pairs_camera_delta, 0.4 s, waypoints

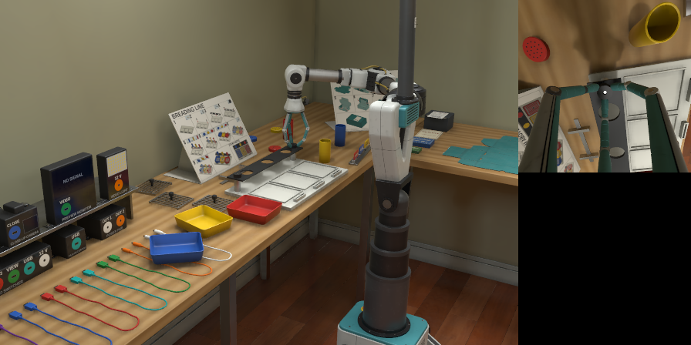R 145 -120 2730, 0 94 35, 31 34 -89, 25, tips 0 -18 198, 17 10 199, -17 10 198. Base. Camera 1794, 0 -93 -35

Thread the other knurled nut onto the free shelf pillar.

position x=+0 y=+0 z=+0 rotation rx=-0.3 ry=+18.7 rz=+7.1 grip=-16 thumb thumb_x=+0 thumb_y=+15 thumb_z=-5 index index_x=-27 index_y=-13 index_z=-11 middle middle_x=+25 middle_y=-14 middle_z=-10 | base forward=+0 left=+0 turn_left=+0.0
